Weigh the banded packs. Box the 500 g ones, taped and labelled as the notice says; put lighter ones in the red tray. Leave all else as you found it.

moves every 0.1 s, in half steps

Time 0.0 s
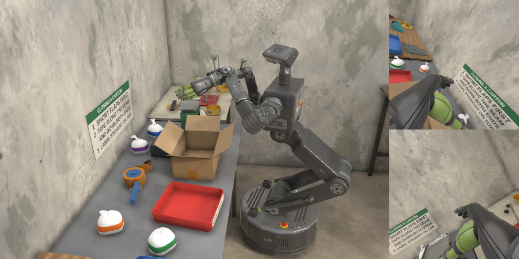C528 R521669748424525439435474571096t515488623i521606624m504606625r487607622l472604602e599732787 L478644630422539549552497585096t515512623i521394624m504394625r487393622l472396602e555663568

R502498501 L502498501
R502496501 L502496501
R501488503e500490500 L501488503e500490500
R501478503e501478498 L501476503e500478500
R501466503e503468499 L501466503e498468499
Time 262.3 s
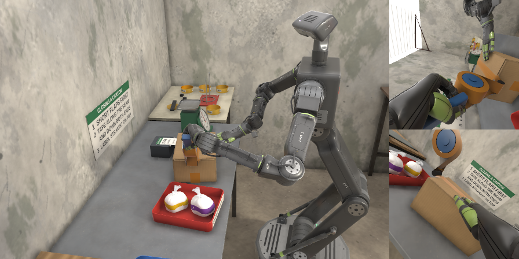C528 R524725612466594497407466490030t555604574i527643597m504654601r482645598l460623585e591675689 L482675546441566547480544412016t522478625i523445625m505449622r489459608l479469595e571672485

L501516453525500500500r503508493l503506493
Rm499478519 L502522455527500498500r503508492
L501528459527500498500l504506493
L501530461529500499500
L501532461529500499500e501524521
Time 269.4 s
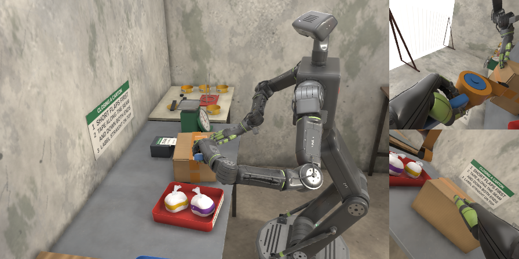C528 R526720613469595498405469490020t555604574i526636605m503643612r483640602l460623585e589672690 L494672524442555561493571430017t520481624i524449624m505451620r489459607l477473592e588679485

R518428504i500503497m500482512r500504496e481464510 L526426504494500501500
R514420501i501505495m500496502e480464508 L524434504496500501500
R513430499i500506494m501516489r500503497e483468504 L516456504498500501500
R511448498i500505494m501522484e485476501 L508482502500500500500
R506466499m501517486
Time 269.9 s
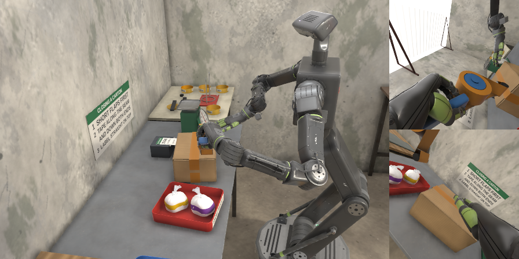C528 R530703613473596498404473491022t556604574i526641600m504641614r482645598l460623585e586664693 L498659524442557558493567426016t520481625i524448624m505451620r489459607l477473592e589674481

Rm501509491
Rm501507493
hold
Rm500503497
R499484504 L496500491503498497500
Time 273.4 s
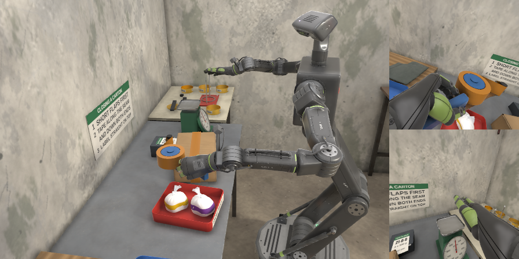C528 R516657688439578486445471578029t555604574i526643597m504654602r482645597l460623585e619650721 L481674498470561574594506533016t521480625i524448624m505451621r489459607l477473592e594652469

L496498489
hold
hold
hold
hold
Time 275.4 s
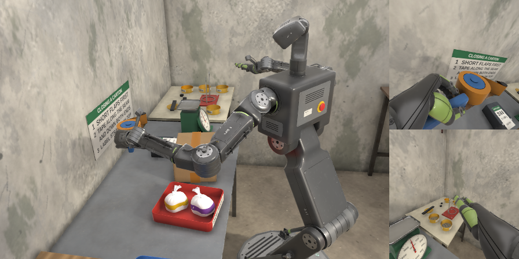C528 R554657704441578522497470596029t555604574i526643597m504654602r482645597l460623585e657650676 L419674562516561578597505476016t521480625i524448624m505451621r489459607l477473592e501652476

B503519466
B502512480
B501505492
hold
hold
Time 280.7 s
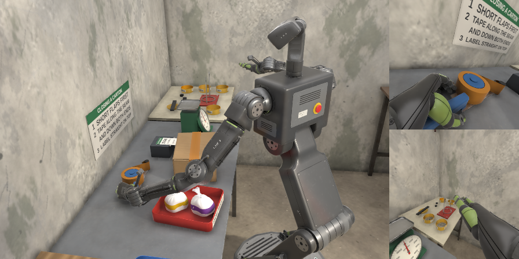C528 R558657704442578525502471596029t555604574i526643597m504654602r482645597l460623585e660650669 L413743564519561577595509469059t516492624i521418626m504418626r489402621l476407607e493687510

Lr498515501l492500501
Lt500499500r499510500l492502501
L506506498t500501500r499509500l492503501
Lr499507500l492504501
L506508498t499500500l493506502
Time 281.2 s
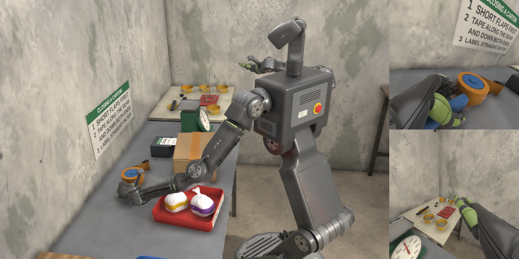C528 R558657704442578525502471596029t555604574i526643597m504654602r482645597l460623585e660650669 L413742565519561577595510469058t515491624i521418626m504418625r487419621l472408607e493687510

Lt500498500l494507502
Lr500500501l495507502
Lr500498500l495509502
L507506497t500506500i500494500m500493500r500491500l493500501
L508488492t500521500i500482500m500481500r501484500l494496499
L505468487t500523498i500480499m500477499r500477500l495488495e505484461
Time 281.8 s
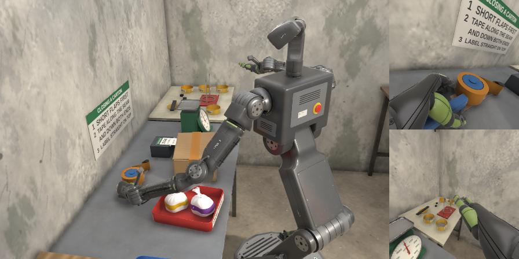C528 R558658704442578525502471596029t555604574i526643597m504654602r482645597l460623585e660650669 L413741564520561577595509469083t515503625i522405626m504405626r488407622l468407608e494686509

L499446483t500516498m500484500r500483500l499487493
L499432481i500493498r500490500l502491496
L499418477m500498500r500497500l504496498
L497408473
L496404469
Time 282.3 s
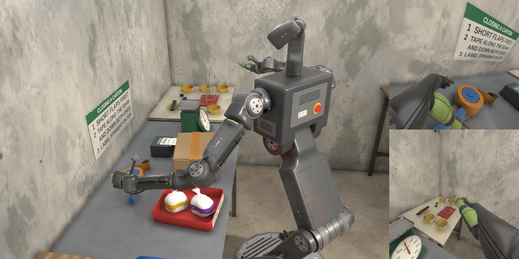C528 R558657704442578525502470596029t555604574i526643597m504654602r482645597l460623585e660650669 L412721557520561577595508469096t515513623i522394624m504394625r487393622l471395602e495678494

L495402467
L495400467e495446457
L494398466500502500500e495444461
L495402467e496450469
L497412471e497460477
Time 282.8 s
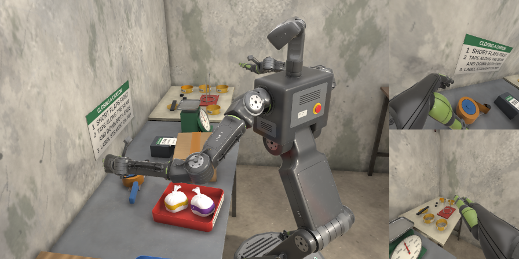C528 R558657704442578525502470596029t555604574i526643597m504654602r482645597l460623585e660650669 L409695548520562576595508469096t515513623i522394624m504394625r487393622l472395602e494664483

L499432477e497468484
L499452483e499482492
L501474491e497494499
Le498500501
hold
hold
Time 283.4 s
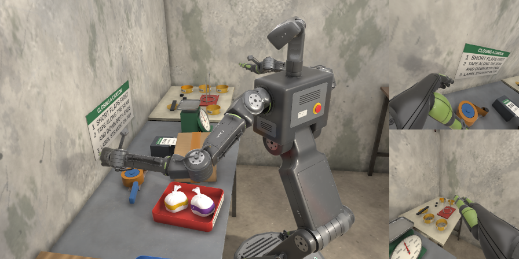C528 R558657704443578525502471596029t555604574i526643597m504654602r482645597l460623585e660650669 L408687545520561576595508469096t515513623i522394624m504394625r487393622l472395602e494659481

hold
hold
hold
L504498498
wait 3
Rt503498501i500499502m500499501
Rt518482511i500491510m500493506r500492507l500498501
Rt522453529i499482517m501479516r502453523l502478515
Rt501425544i498473521m502465520r505409505l511438514
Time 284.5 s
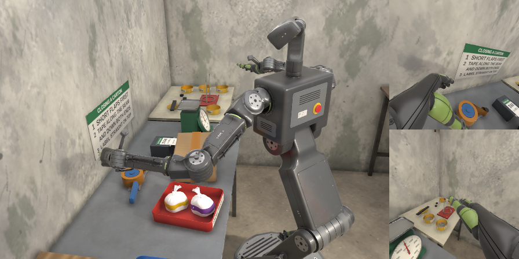C528 R558657704442578525502470596038t572587585i526635606m505645609r483631609l461617590e660650669 L409687545520561576595508469096t515513623i522394624m504394625r487393622l472395602e494659481

Rt458410540i498473517m502469515r507410466l517422485
Rt444428522m501477508r506444450l514443462
Rt457461506i499489505m500486503l510477464
Rt481480497l505497484
Rt494491498r500500494l502500494
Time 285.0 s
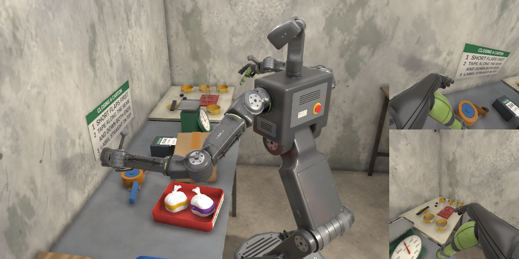C528 R558657704442578525502470596096t522493625i524607624m506608625r490540570l478538564e660650669 L409687545520561576595508469096t515513623i522394624m504394625r487393622l472395602e494659481

Rt493495498l501501496
R506504498r500500498l501500498 L507484506
R513514495496498502500t496500500r500500499l500500498 L512460514
R519520494494496500500l500500499 L526440530
R521522493494496500500 L541432550e507474482
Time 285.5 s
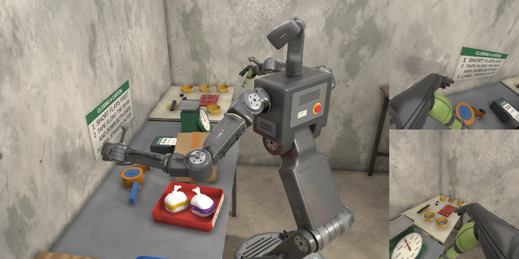C528 R559660703442578524501472596096t515488623i524606624m506607626r490540567l479539560e663651668 L410682547520561576595508469096t515513623i522394624m504394625r487393622l472395602e495657479

R521524493494496500500 L551434565e507482486
R519526494490494502500 L555440574e504496494
R519528494487492501500 L556448576502500499500e499506503
R519528494486492502500 L556456581e492498506
R519526494486492502500 L556462583e486490508
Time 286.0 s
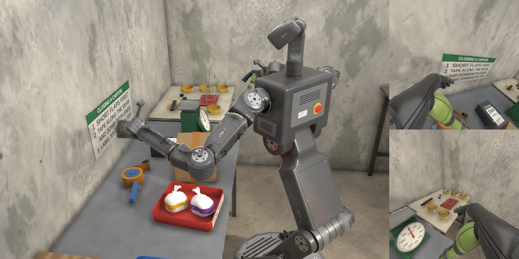C528 R564668701440579512495482598096t515488623i524606624m506607626r490540566l479539560e670650664 L424665568520561577595508469096t515513623i522394624m504394625r487393622l472395602e495655477

R521528493486492502500 L560470586e481492512
R522528491487492501500 L561474587e475486517
R522528491487492501500 L559480588
R522526491487492501500 L559486590
R521526489489494500500 L559492588
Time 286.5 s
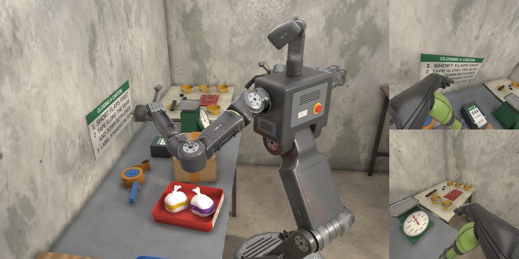C528 R569676698439579497488495599096t515488623i524606624m506607626r490540566l479539560e677649660 L440659592520561577595508469096t515513623i522394624m504394625r487393622l472395602e488649482

R521524487492496501500 L560494586
R522524486494496500500 L563494582
R522518486494496500500 L563494573
R522510486 L562494561
R522502484 L555494548
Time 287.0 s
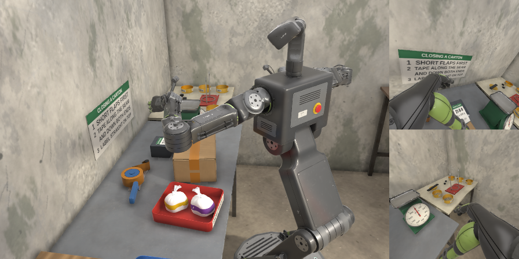C528 R574682695439579490485501599096t515488623i524606624m506607626r490540566l479539560e683647657 L456658614520561577595508469096t515513623i522394624m504394625r487393622l472395602e476636493

R522498484 L546492543
R517498489 L532494530
R508498494 L514496514
R503498497
hold
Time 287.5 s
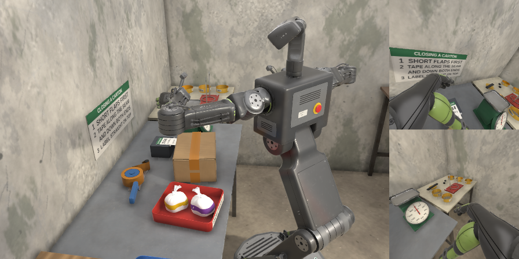C528 R578682693439579490485500599096t515488623i524606624m506607626r490540566l479539560e686645655 L463658621520561577595508469096t515513623i522394624m504394625r487393622l472395602e472626500

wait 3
L499498498
hold
hold
L501498497
hold
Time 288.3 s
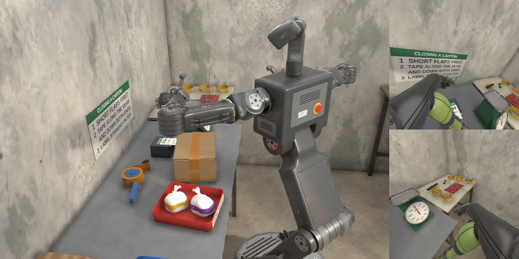C528 R578682693439579490485500599096t515488623i524606624m506607626r490540566l479539560e686645655 L462658620520561577595508469096t515513623i522394624m504394625r487393622l472395602e472626500

hold
B500498504
B500494511
B500490520
B501487527
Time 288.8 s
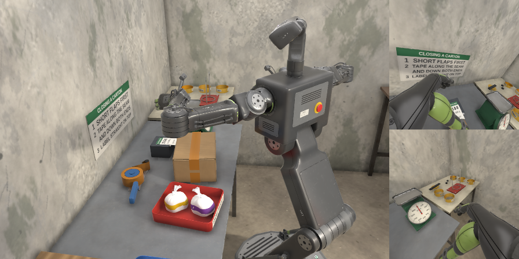C528 R574682693440579488481500598096t515488623i524606624m506607626r490540566l479539560e685645659 L462658616517561578596508473096t515513623i522394624m504394625r487393622l472395602e476626497

B501483535
B501479542
B501476549
B502473555
B502471561
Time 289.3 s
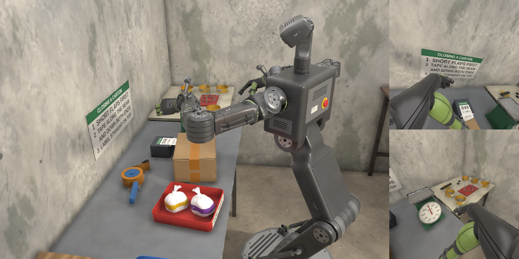C528 R560682696443579477464500593096t515488623i524606624m506607626r490540566l479539560e676645680 L463658600503561579599508490096t515513623i522394624m504394625r487393622l472395602e496626486

B502468566
B502466571
B503464575
B503462578
B503461580
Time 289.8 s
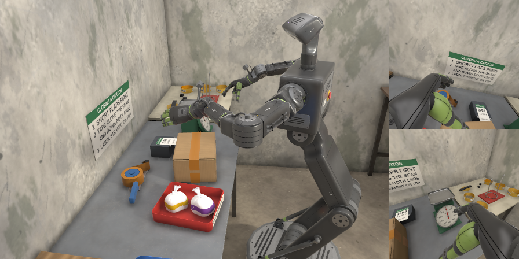C528 R538682694451579462439500580096t515488623i524606624m506607626r490540566l479539560e654645710 L471658575481561577598508518096t515513623i522394624m504394625r487393622l472395602e533626475

B504460582
B504460583
B504459584
B503460583
B503460582
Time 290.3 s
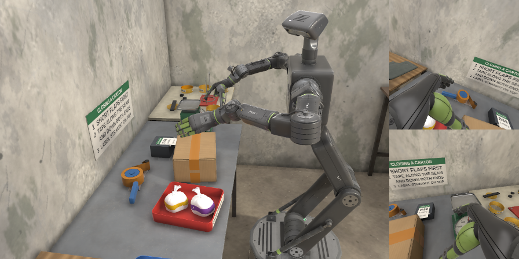C528 R515682685465579449418501557096t515488623i524606624m506607626r490540566l479539560e620645736 L488658551458561567588508547096t515513623i522394624m504394625r487393622l472395602e578626475

B503462579
B503463577
B503465573
B503466569
B502469564
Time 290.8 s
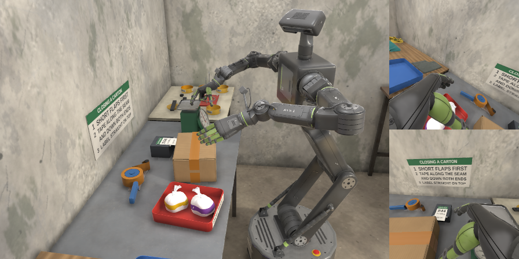C528 R497682671481579441405501532096t515488623i524606624m506607626r490540566l479539560e584645749 L508658535441561553571508570096t515513623i522394624m504394625r487393622l472395602e617626487

B502472558
B502475552
B501478545
B500481539
B500485531
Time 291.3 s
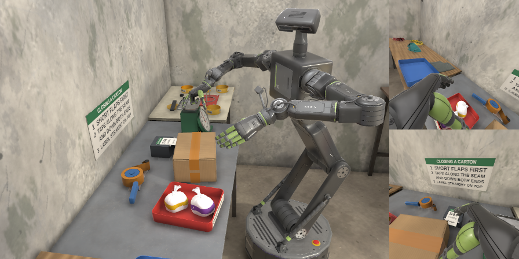C528 R488682660491579439401501515096t515488623i524606624m506607626r490540566l479539560e559645752 L523658528433561542558508581096t515513623i522394624m504394625r487393622l472395602e640626501

L504498499 B501489523
B501493515
B500496507
hold
hold
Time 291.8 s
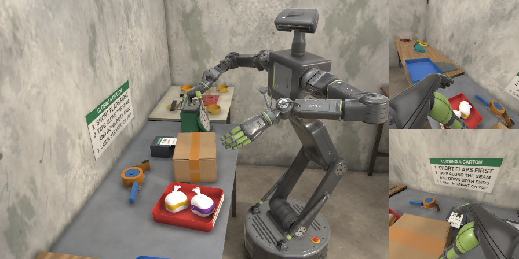C528 R487682657494579439401501511096t515488623i524606624m506607626r490540566l479539560e552645752 L526658527431561540555508583096t515513623i522394624m504394625r487393622l472395602e645626505

hold
hold
hold
R494518505
R491540507500498500500
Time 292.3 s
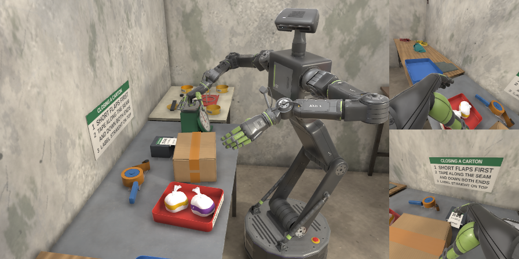C528 R486685658494579439401501511096t515488623i524606624m506607626r490540566l479539560e552645752 L526658527431561540555508583096t515513623i522394624m504394625r487393622l472395602e645626505

R497566510
R507584512500498500500
R511592511
R512594506500498503500
R510590500
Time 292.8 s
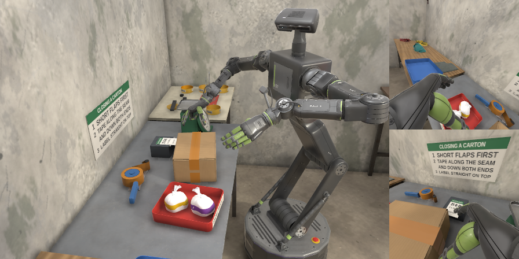C528 R487708660494579438400500509096t515488623i524606624m506607626r490540566l479539560e554652751 L527658527431561540555508583096t515513623i522394624m504394625r487393622l472395602e645626505

R506582495500500500500
R502572493
R501562494
R500550497e499526486
R503540500
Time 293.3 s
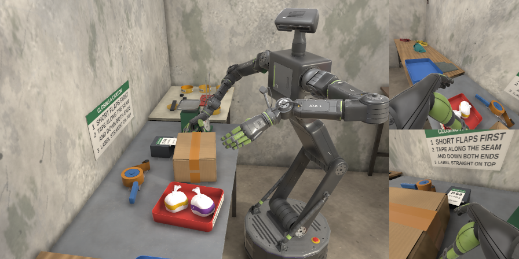C528 R487726658494578438400500510096t515488623i524606624m506607626r490540566l479539560e554663747 L526658527431561540555508583096t515513623i522394624m504394625r487393622l472395602e645626505

R503520500
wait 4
R500498500
hold
hold
hold
R501498489500502500500
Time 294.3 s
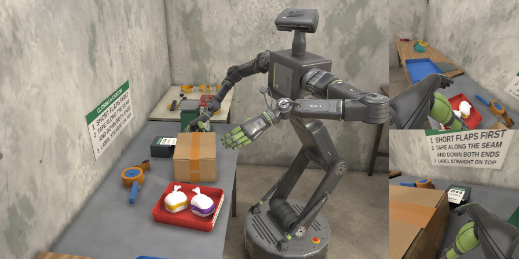C528 R487728658494578438400500510096t515488623i524606624m506607626r490540566l479539560e554664746 L526658527431561540555508583096t515513623i522394624m504394625r487393622l472395602e645626505

R501498479
R500498474500502500500
R500498474
R509498475500504500500
R514498479501508502500
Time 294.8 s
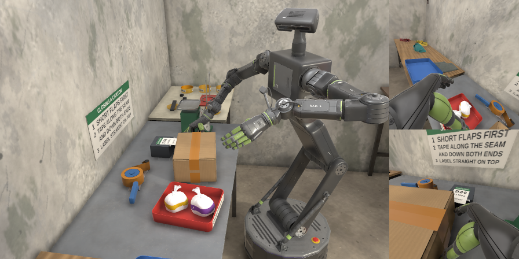C528 R487728651493579439401500512096t515488623i524606624m506607626r490540566l479539560e553669742 L526658527431561540555508583096t515513623i522394624m504394625r487393622l472395602e645626505

R521500481500510500500
R524500479500510500500t504499500
R525498473498510501500t507498500
R525498473498512501500t509498500
R523498474497512500500t510498500
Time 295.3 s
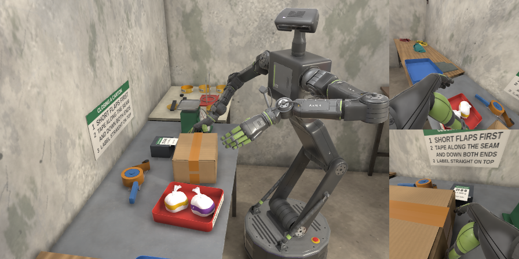C528 R492728647487579440402500521096t509489623i523606624m506607626r490540566l479539560e555674739 L526658527431561540555508583096t515513623i522394624m504394625r487393622l472395602e645626505

R518498478497510500500t511498500
R513498485
R507496492500504500500t510499500
Rt510499500
Rt511499500
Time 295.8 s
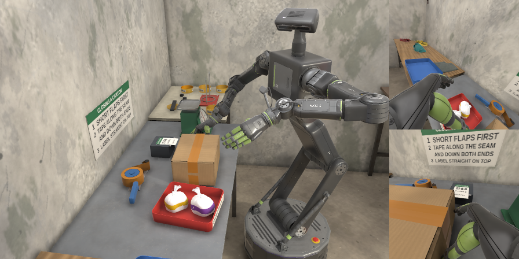C528 R494728645484579441403500525096t513488623i523606624m506607626r490540566l479539560e556677737 L526658527431561540555508583096t515513623i522394624m504394625r487393622l472395602e645626505

hold
Rt512499500
Rt512499500
Rt513499500
Rt512500500
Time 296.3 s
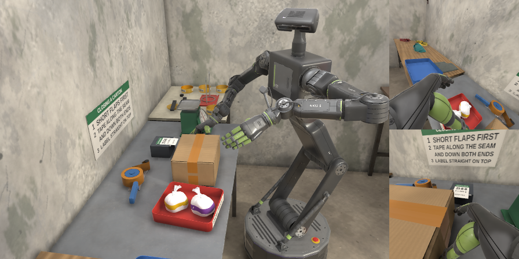C528 R494728645484579441403499525096t516486623i523606624m506607626r490540566l479539560e556677737 L526658527431561540555508583096t515513623i522394624m504394625r487393622l472395602e645626505

Rt510501500
hold
R501496494497502500500
R502494499t503507502i500495501m500494500
R501482517t499513502i500488501m500488500e498480517
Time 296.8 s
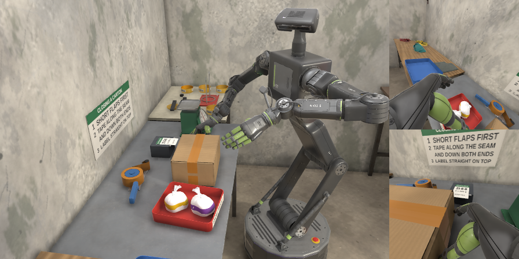C528 R494727645484579440403500525096t518488623i523602625m506603626r490540566l479539560e556677738 L526658527431561540555508583096t515513623i522394624m504394625r487393622l472395602e645626505

R500470536500502503500t498513502i500487501m500489500e502466532
R494468541504500515500t497513501i500489500m500489500e511472530
R490470533506498528500t498510500i500489500m500488500e516488521
R487476525509498534500t499510500i500489500m500488500
R486480518510498535500t500511500i500489500m500488500
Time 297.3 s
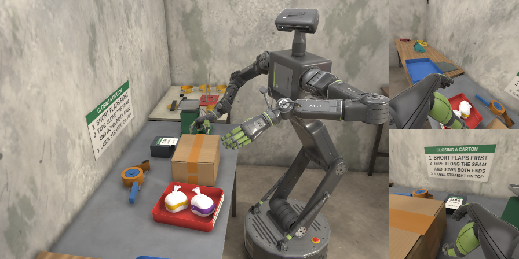C528 R491721653471577444405482524063t515507625i523584626m506586626r490540566l479539560e558672744 L527658527431561540555508583096t515513623i522394624m504394625r487393622l472395602e645626505

R485482514510498535500t500510500i500489500m500488500
R487486510510498535500t500509500i500488500m500488500
R488490507509498534500t500509500i500494500m500494500
R486494505509498534500t500505500
R485500504510498535500t500504499i500496499m500496499r500500499
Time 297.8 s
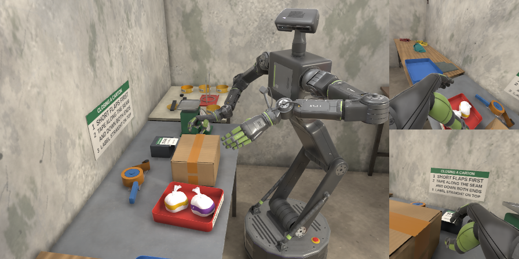C528 R486717656446568450417447519036t515521625i523571626m506572626r490540566l479539560e563677743 L527658527431561540555508583096t515513623i522394624m504394625r487393622l472395602e645626505

R485506504510498535500t500504500i500498500m500497500r500501500e509524483
R482510506510498535500t500506499i500496499m500497499r500500499
R478514504510498535500t501513497i500494498m500495498r500500497l500500498
R477518503507498532500t500501500i500501500m500501500r500500501l501500500
R474520502508498529500m500502501r500500501
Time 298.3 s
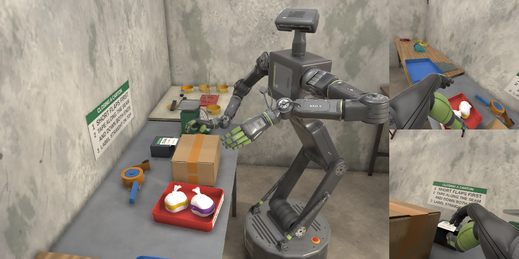C528 R480720657429553455435425513021t516530623i523565624m506567624r490540564l479539558e565684737 L526658527431561540555508583096t515513623i522394624m504394625r487393622l472395602e645626505

R469522506507498525500m500503501l500500501
R467526510504498518500
R470528513502500509500
R475526514t500499500
R486514511
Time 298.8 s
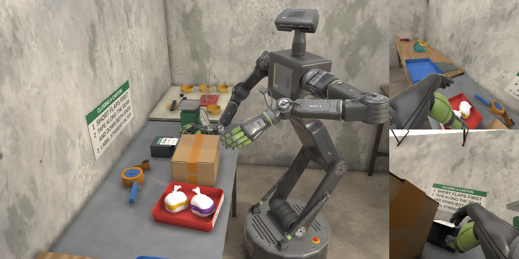C528 R471727660422544456447416510030t515525624i523569625m506570625r490540566l478539560e562688730 L526658527431561540555508583096t515513623i522394624m504394625r487393622l472395602e645626505

hold
hold
hold
R492498496
R481498489
R476498486
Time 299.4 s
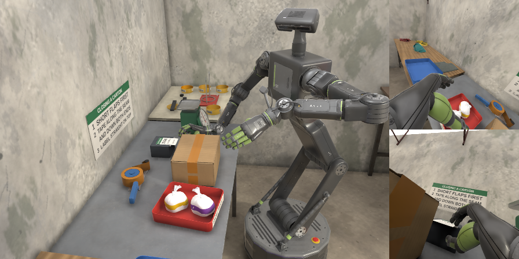C528 R468727659422544456446416510030t515524624i523569625m506570625r490540566l478539560e560689728 L527658527431561540555508583096t515513623i522394624m504394625r487393622l472395602e645626505

R476498486
R477496487
R476496488
R477498487
R481498489
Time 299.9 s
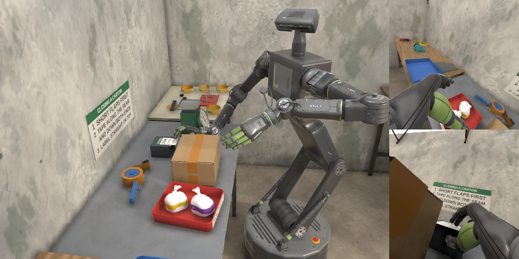C528 R462727655422544456446416510030t515524624i523569625m506570625r490540566l478539560e557690723 L527658527431561540555508583096t515513623i522394624m504394625r487393622l472395602e645626505

R489498496
hold
hold
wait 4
R502500503
hold
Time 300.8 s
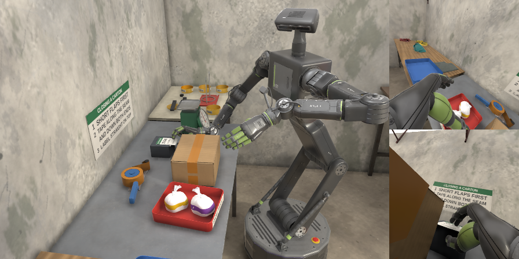C528 R460727654422544456446416510030t515524624i523569625m506570625r490540566l478539560e556690721 L526658527431561540555508583096t515513623i522394624m504394625r487393622l472395602e645626505

hold
hold
Rt500505500i500495500m500496500
hold
Rt500505500i500495500m500496500
Rt500504500i500495500m500495500
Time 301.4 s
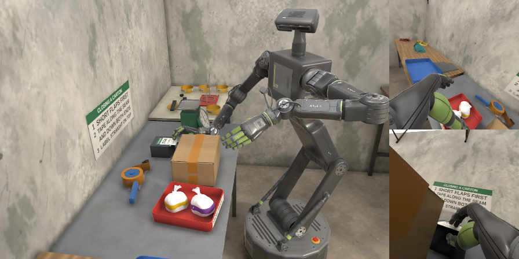C528 R460727654422545456446416510021t515529624i523565625m506566625r490540566l478539560e556690721 L527658527431561540555508583096t515513623i522394624m504394625r487393622l472395602e645626505

Rt500504500i500495500
Rt500504500i500495500m500495500
Rt500504500i500495500m500501500
Rt500504500i500495500m500501500
Rt500504500i500495500
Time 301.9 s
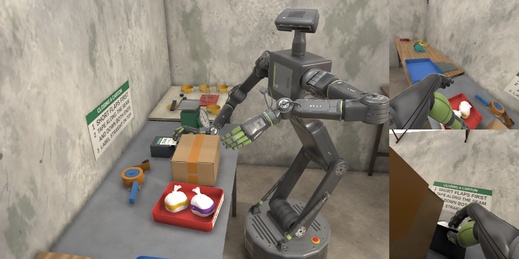C528 R460727654422544456446416510010t515535624i524557626m506564625r490540566l478539560e556690721 L527658527431561540555508583096t515513623i522394624m504394625r487393622l472395602e645626505

Rt500504500i500494500
Rt500504500i500499500
Rt500504500i500500499
Rt500504500
Rt500501499i499496499m500499499
